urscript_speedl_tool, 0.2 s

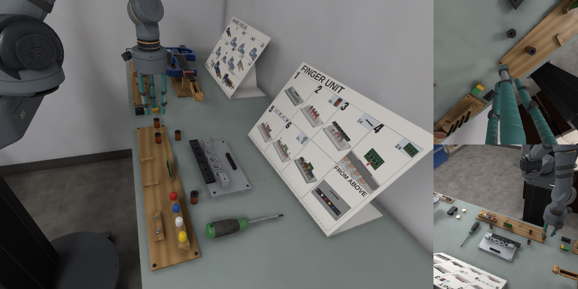R -180 412 691, -1 100 -1, 31 -1 -95, 44. Base. Camera 493, 5 62 78, 100 -8 0

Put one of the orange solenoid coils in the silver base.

speedl(in_tool([0.006, 0.002, 0.045, 0.00, 0.00, 0.00]), a=5)
rq_move(168)
set_base([0.000, 0.000, 0.00])
